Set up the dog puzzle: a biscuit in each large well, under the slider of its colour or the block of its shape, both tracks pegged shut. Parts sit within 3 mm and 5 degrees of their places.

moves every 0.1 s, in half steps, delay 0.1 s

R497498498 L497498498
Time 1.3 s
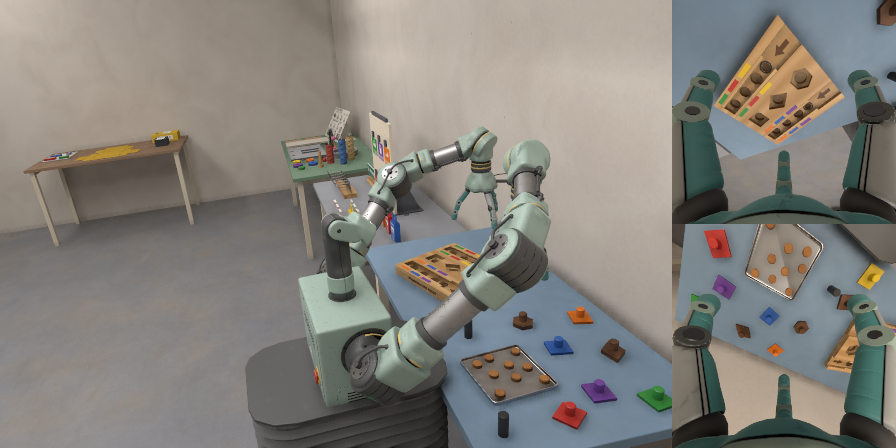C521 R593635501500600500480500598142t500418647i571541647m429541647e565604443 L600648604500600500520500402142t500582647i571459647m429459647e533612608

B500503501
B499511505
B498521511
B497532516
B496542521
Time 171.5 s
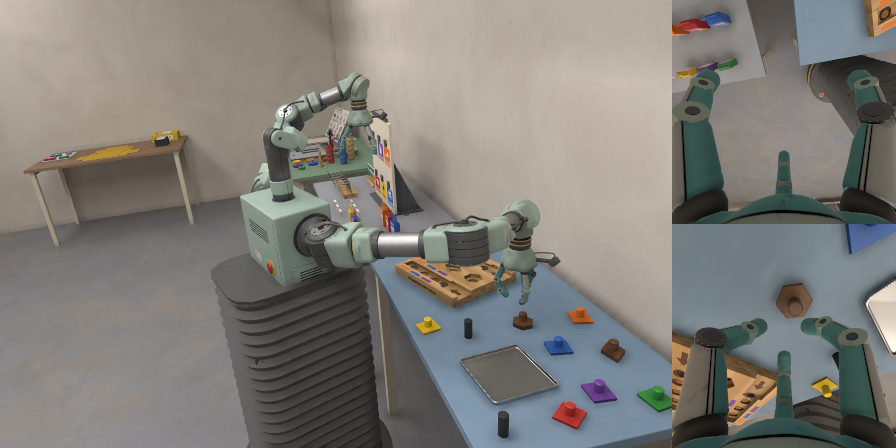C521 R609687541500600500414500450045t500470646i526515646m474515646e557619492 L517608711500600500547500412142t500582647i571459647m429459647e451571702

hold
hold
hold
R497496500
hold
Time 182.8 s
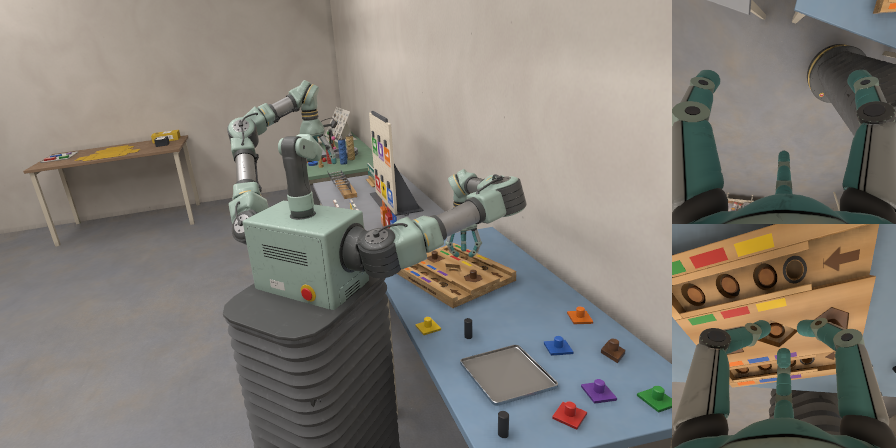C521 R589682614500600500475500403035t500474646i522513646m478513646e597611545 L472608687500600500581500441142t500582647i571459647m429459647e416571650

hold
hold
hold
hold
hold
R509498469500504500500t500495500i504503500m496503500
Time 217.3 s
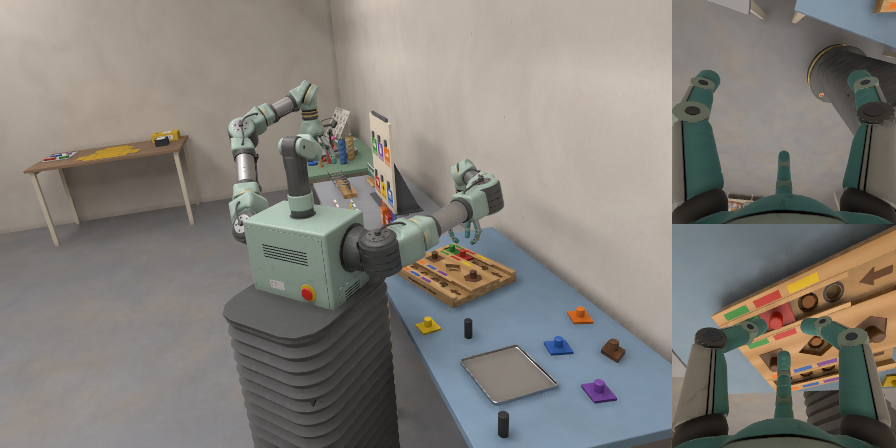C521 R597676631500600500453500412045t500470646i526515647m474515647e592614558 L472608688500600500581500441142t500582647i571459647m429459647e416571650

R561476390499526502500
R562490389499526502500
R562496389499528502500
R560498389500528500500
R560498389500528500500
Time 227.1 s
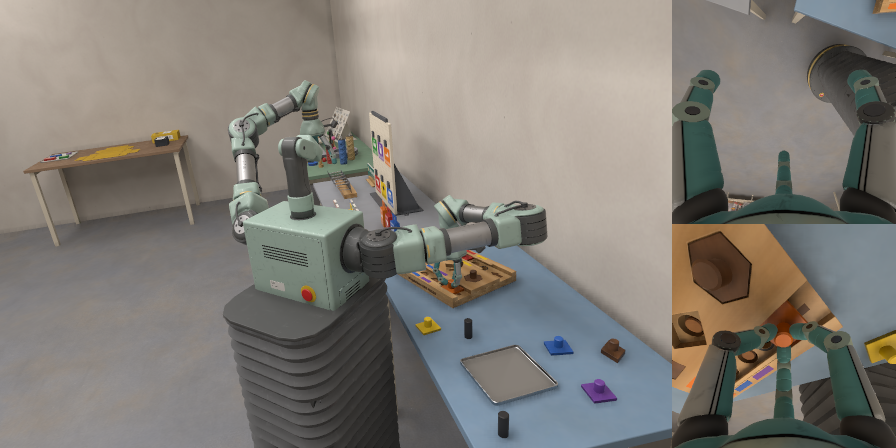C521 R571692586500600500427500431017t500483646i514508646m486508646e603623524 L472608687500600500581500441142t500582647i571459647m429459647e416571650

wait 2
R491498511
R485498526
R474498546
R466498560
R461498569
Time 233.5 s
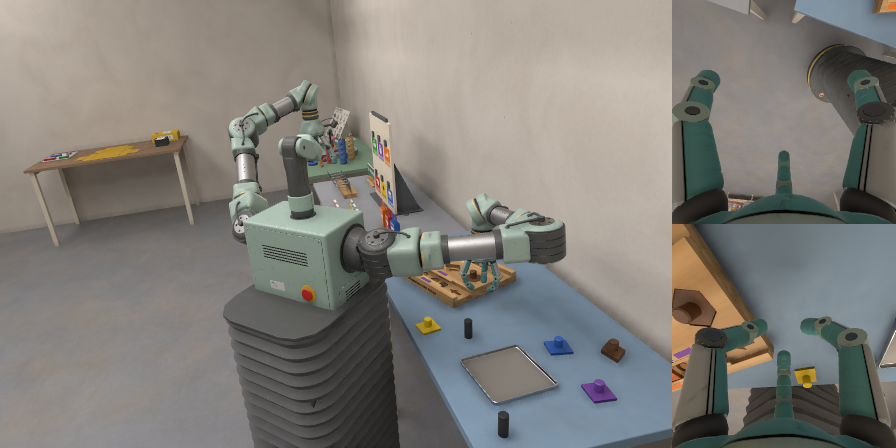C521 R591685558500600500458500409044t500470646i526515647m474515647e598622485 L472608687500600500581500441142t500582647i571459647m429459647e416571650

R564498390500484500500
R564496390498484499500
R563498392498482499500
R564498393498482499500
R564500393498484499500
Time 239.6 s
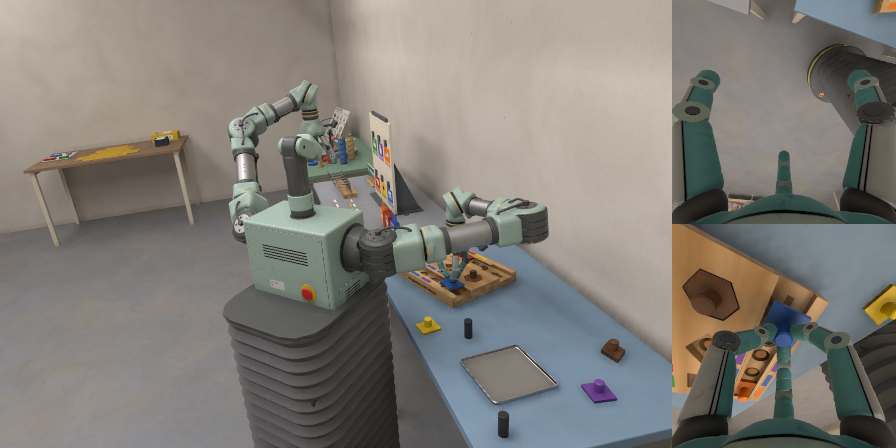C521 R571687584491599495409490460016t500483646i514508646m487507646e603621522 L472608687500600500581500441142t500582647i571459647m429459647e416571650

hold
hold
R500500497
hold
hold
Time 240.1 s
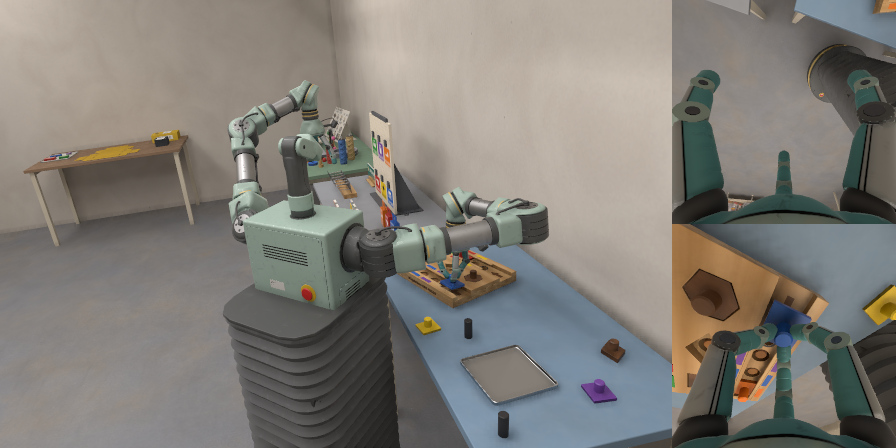C521 R572687584491599495409490460016t500483646i514508646m487507646e603621522 L472608687500600500581500441142t500582647i571459647m429459647e416571650

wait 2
R501502498
R502506497
R504508498
R503508500
R502510501501498496500
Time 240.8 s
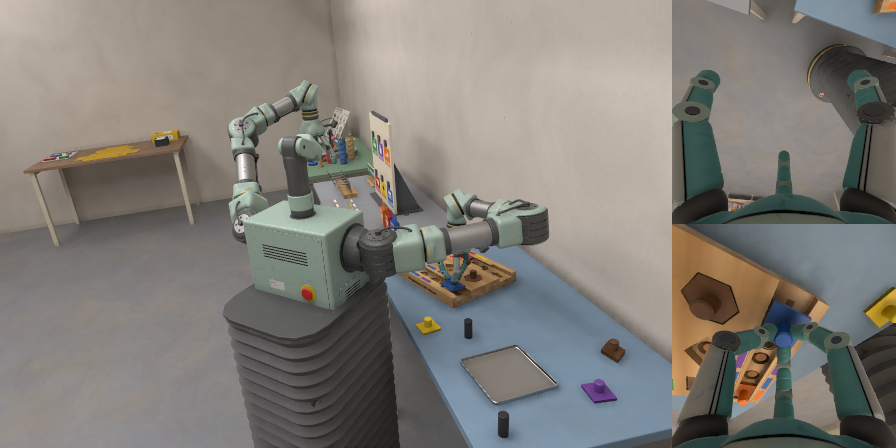C521 R572688584491599495409490460016t500482646i514508646m487507646e603622521 L472608687500600500581500441142t500582647i571459647m429459647e416571650

R498510499503498492500
R495510496507500488500
R495510496507500488500
R495510496506500489500
R494510498503500492500
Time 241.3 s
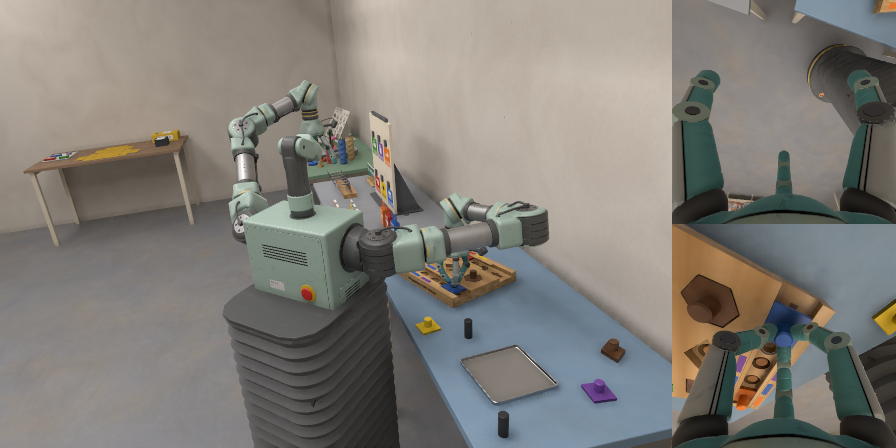C521 R572691584497600499409497459016t500483646i514509646m487507646e603623521 L472608687500600500581500441142t500582647i571459647m429459647e416571650

hold
R496502499501500498500
R496498502
R495498506i486490492m515492492
R493498509e498494519
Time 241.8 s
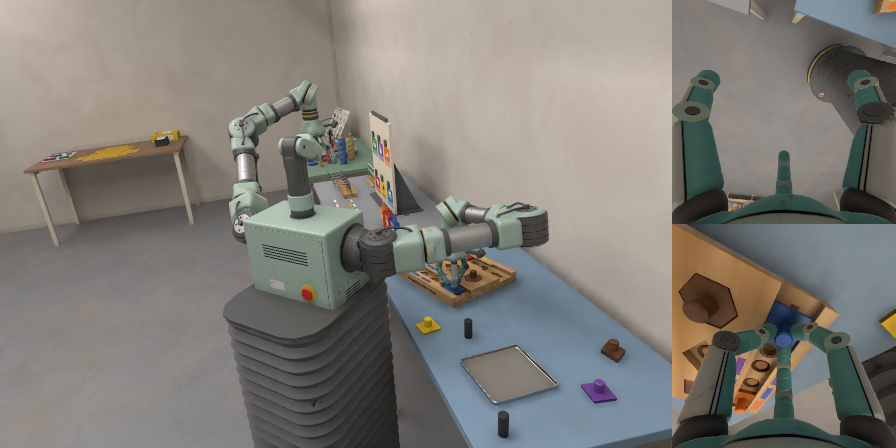C521 R572693584500600500409500459016t500483646i514509646m487507646e603624522 L472608687500600500581500441142t500582647i571459647m429459647e416571650

R493498509
R495498506
hold
hold
R498498499
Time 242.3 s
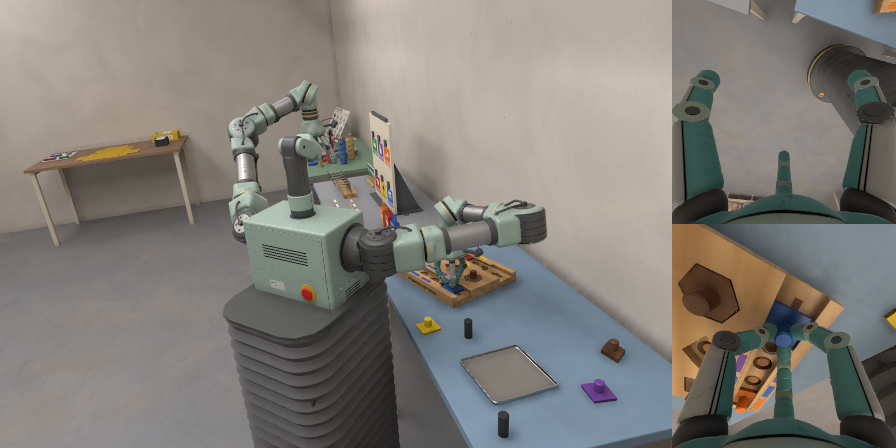C521 R571693586500600500409500459016t500483646i514508646m487507646e603623524 L472608687500600500581500441142t500582647i571459647m429459647e416571650

hold
R497498500
R491498511
R486498524
R476498540
R472498552
R468498556
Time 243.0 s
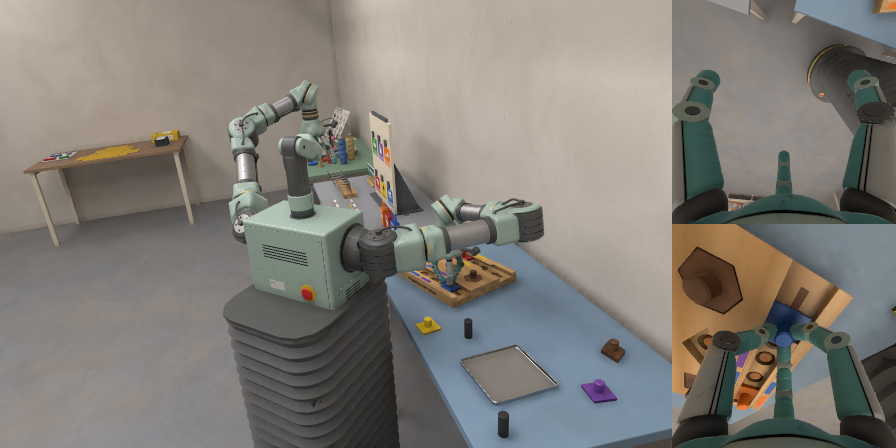C521 R569693590500600500409500459016t500483646i514508646m487507646e603623529 L472608687500600500581500441142t500582647i571459647m429459647e416571650

R468498556
R468498556
R468496556
R467496558
R468498556
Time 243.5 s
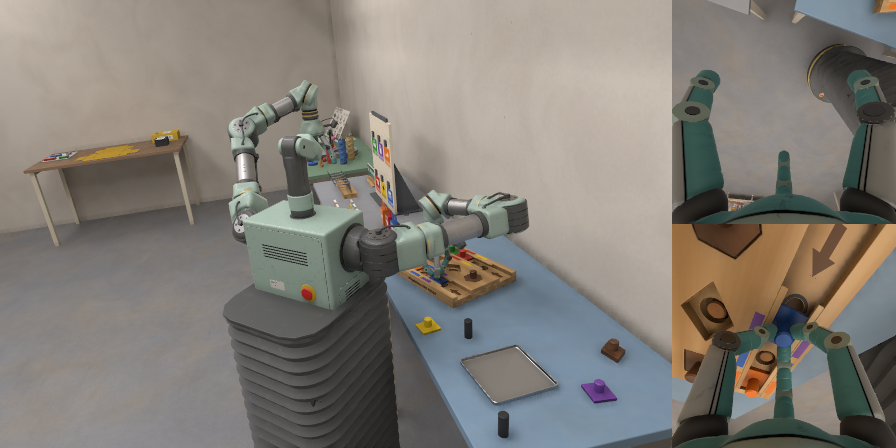C521 R562692603500600500409500459016t500483646i514508646m487507646e599624544 L472608687500600500581500441142t500582647i571459647m429459647e416571650

R468498556
R471498553
R476496540
R486498524
hold
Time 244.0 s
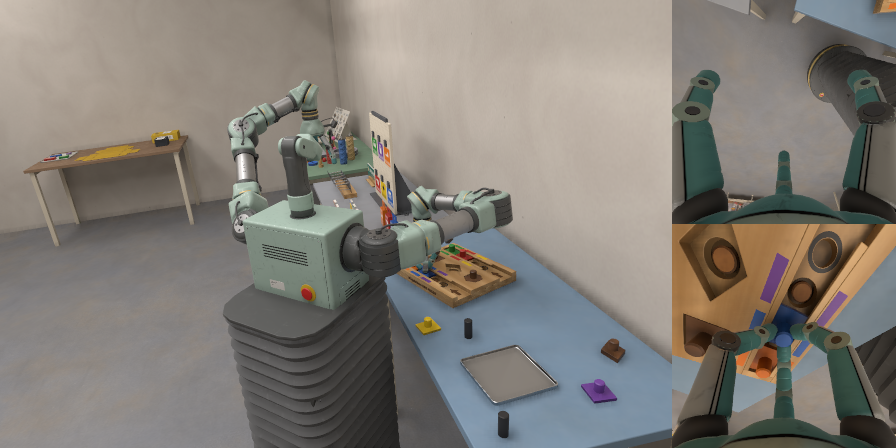C521 R555692616500600500409500459016t500483646i514508646m487508646e593624558 L472608688500600500581500441142t500582647i571459647m429459647e416571650

hold
hold
hold
hold
Rt500506497i492495496m508496496
Rt500499500i499500500m501500500
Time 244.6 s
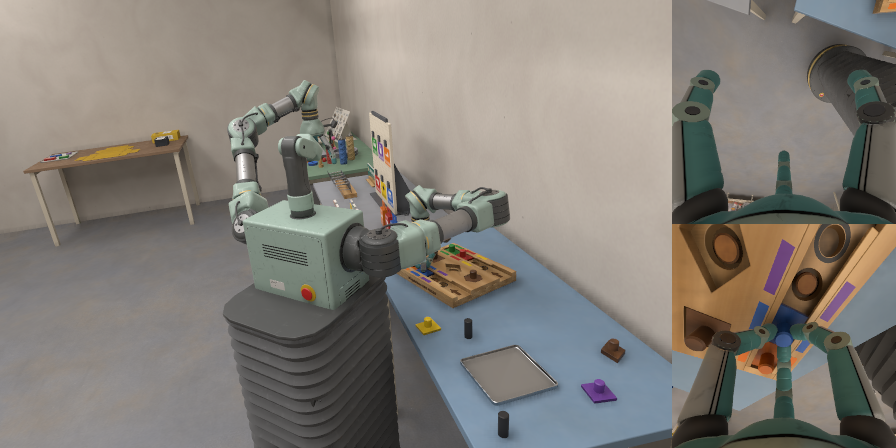C521 R554692617500600500409500459016t500483646i514508646m487508646e593624559 L472608688500600500581500441142t500582647i571459647m429459647e416571650

Rt500498500i501501500m499501500
Rt500498500i502501500m498501500
Rt500497500i503502500m497502500
Rt500493500i507504500m492505500
Rt500495500
hold
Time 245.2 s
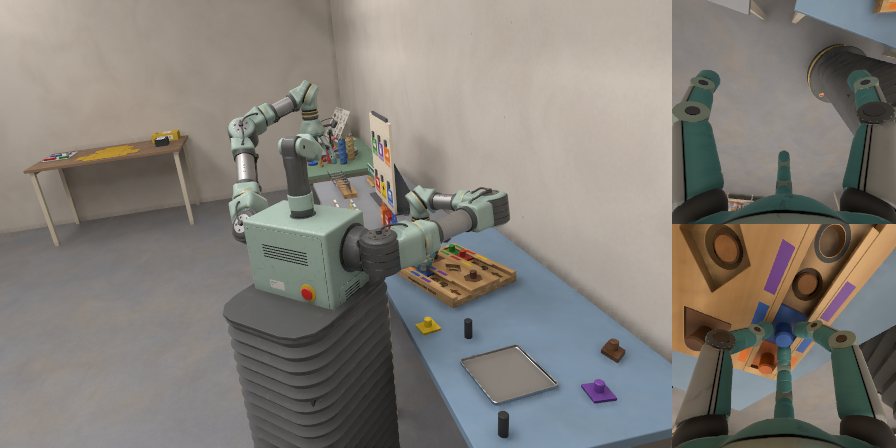C521 R554693617500600500409500459030t500476647i519512647m481511647e593624559 L472608688500600500581500441142t500582647i571459647m429459647e416571650

Rt500499500i502501500
Rm499500500
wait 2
R500476497t500495500i504502500m496502500
R501456493
R513448467
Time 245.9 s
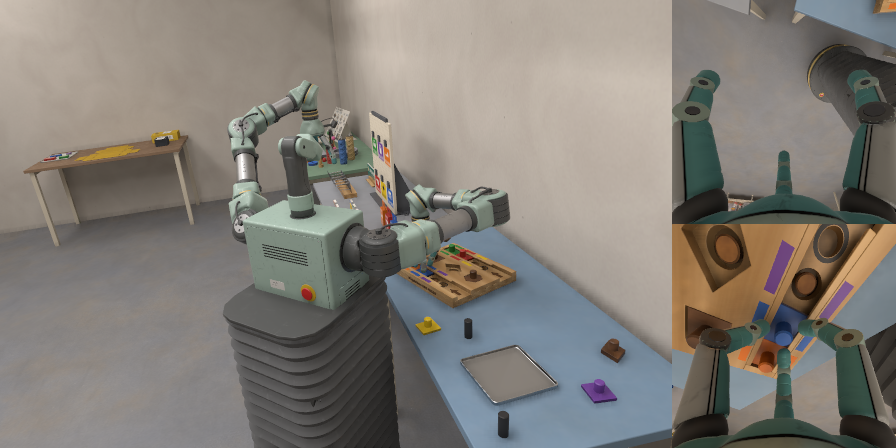C521 R554691617500600500409500459040t500472647i524514647m476514647e593624559 L472608688500600500581500441142t500582647i571459647m429459647e416571650

R529458434t500499500
R544472402
R551484387
R554494380
R554496380
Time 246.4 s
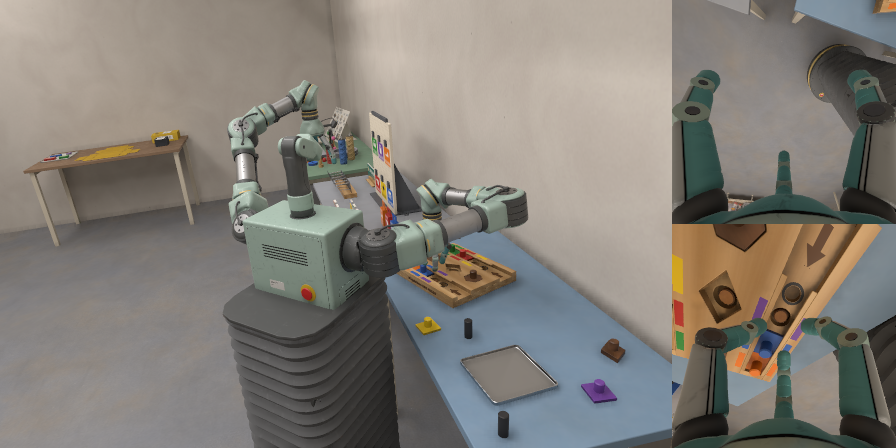C521 R564683597500600500409500459045t500469647i526515647m474515647e601619537 L472608687500600500581500441142t500582647i571459647m429459647e416571650

R555498383
R553498381
R553498381
R553496381
R553498381
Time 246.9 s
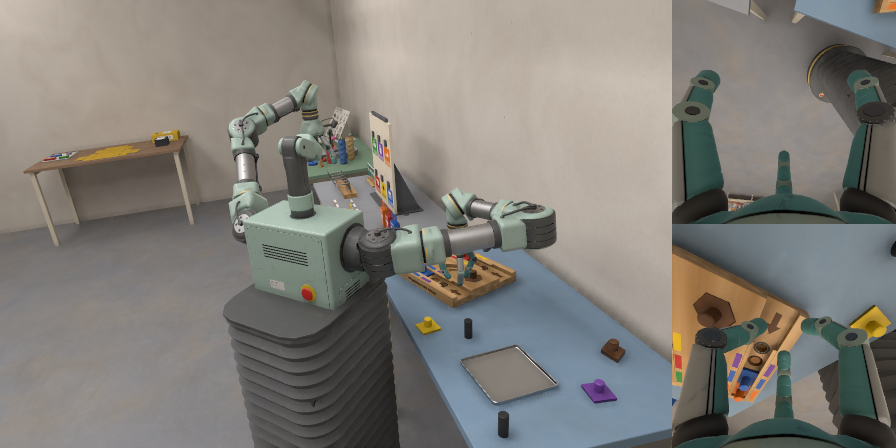C521 R575683573500600501409500459045t500469647i526515647m474515647e603620511 L472608687500600500581500441142t500582647i571459647m429459647e416571650

R553498381
R552498383
R552498383
R552498383
R552498383
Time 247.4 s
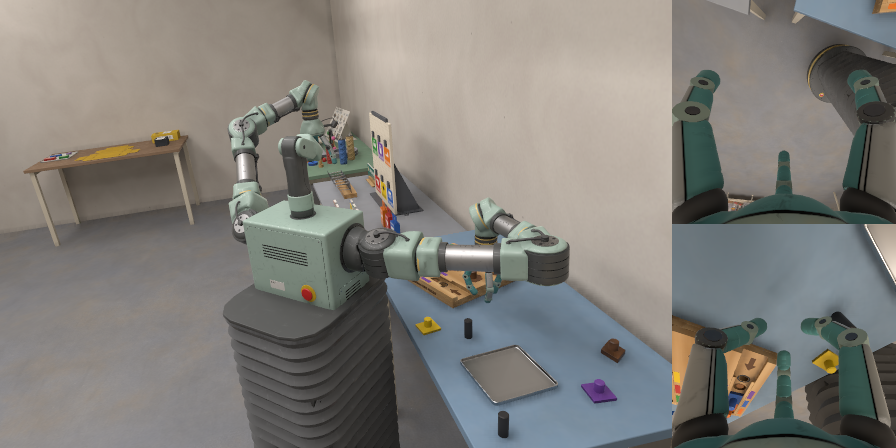C521 R588683546500600501409500459045t500469647i526515647m474515647e596625478 L472608687500600500581500441142t500582647i571459647m429459647e416571650

R553496384e431540400
R552496383e433542411
R552498383498498499500
R552498383
R553498381
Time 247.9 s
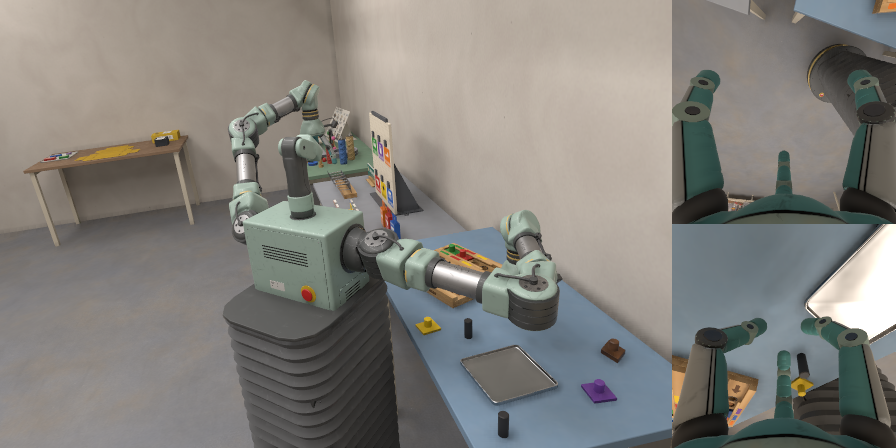C521 R601684516500600501409500459045t500469647i526515647m474515647e577635451 L472608687500600500581500441142t500582647i571459647m429459647e416571650

R552496383
R552496383e446500455
R552496383e454498464
R552498383e463498473
R552500383e471494479
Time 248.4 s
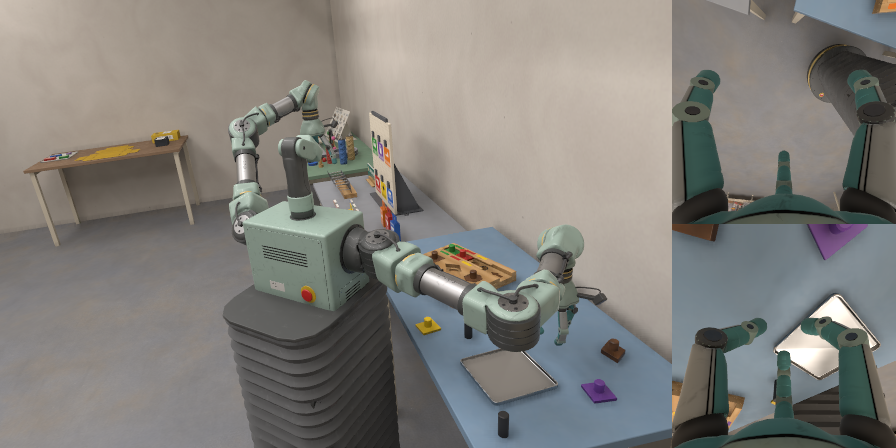C521 R614684489500600500409500459045t500469647i526515647m474515647e564635441 L472608687500600500581500441142t500582647i571459647m429459647e417571650

R553506384e478492485
R550518389e483496489
R539532411
R526540439
R512530469
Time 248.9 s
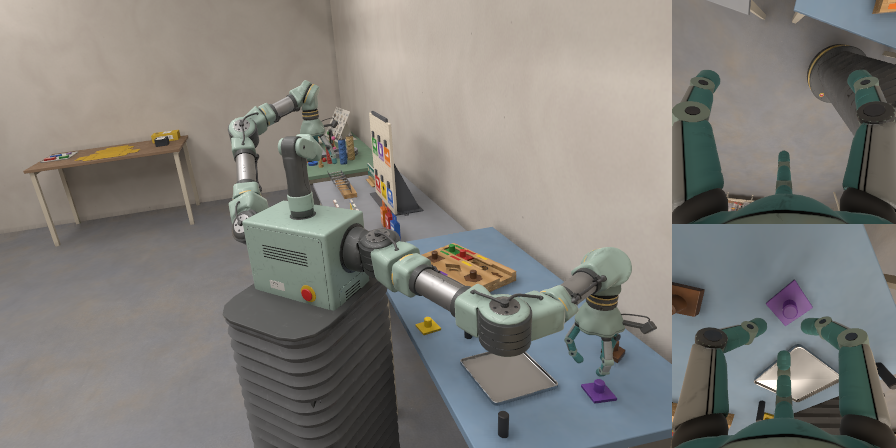C521 R624688468499600500409500459045t500469647i526515647m474515647e561634438 L472608687500600500581500441142t500582647i571459647m429459647e416571651

hold
R498500499
R497498500
hold
R497500500t500505500i496497500m504498500
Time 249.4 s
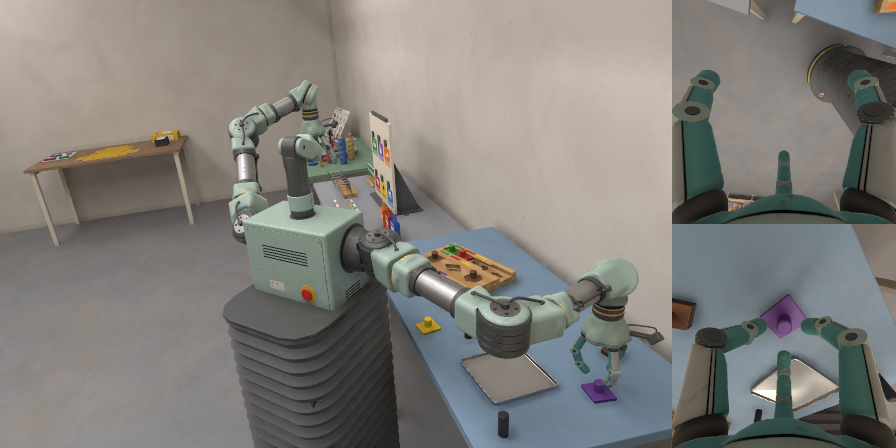C521 R625691465500600500409500458045t500469647i526515647m474515647e560635438 L472608687500600500581500441142t500582647i571459647m429459647e416571651

R497518500i495497500m505497500
R497536500t500505500m505497500
R497538500t500505500i495497500m505497500
R497526500t500505500i495497500m505497500
R497512500t500505500i495497500m505497500
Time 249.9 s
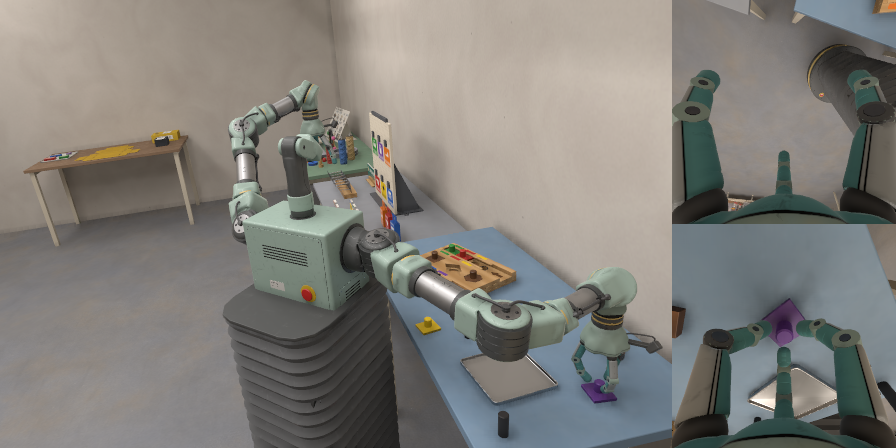C521 R625698466500600500409500458029t500477647i520511647m480511647e560638438 L473608687500600500581500441142t500582647i571459647m429459647e416571651

Rt500505500i495497500m505497500
Rt500505500i495497500m505497500
Rt500505500i495497500m505497500
Rt500501499i498499499m502499499
Rt500505497i493496496m507496496
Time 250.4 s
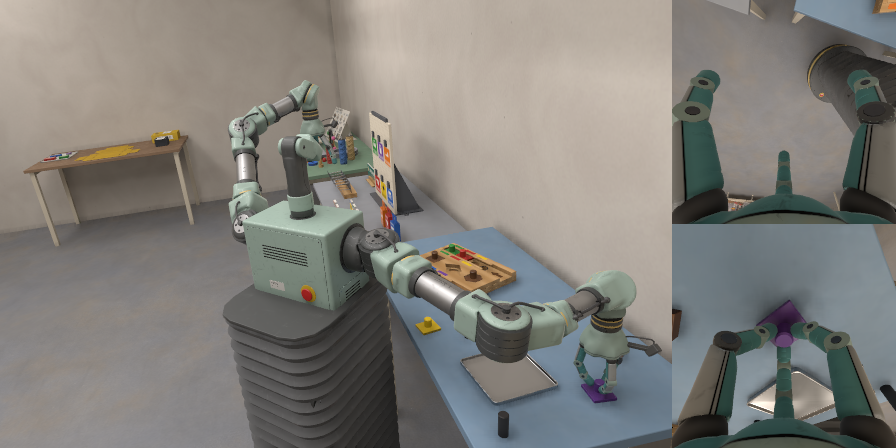C521 R625698466500600500409500459019t500483647i515509648m485509648e560638438 L472608687500600500581500441142t500582647i571459647m429459647e416571651

Rt500509495i487493492m513493492
Rt500512494i484491490m516491490
Ri485491491m515491491
Rm515492492
hold
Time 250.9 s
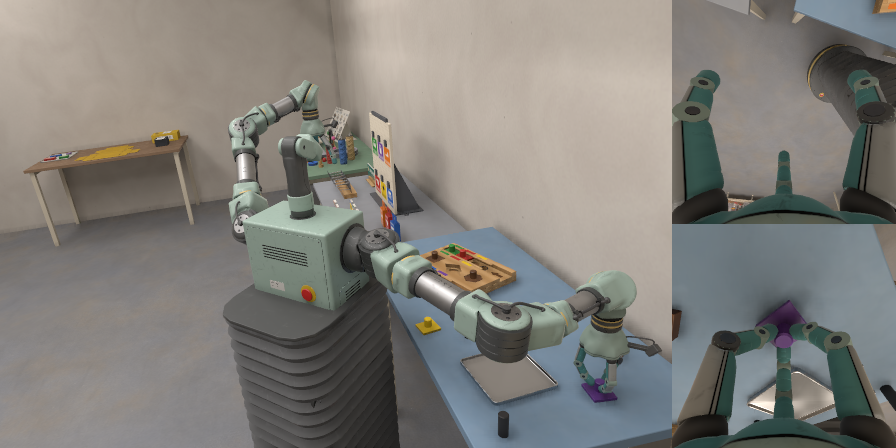C521 R625699466500600500409500459016t500483646i514508646m486508646e560638438 L472608687500600500581500441142t500582647i571459647m429459647e416571651

hold
hold
R496496499
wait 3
R497478500e500498500
R496458502e504488501
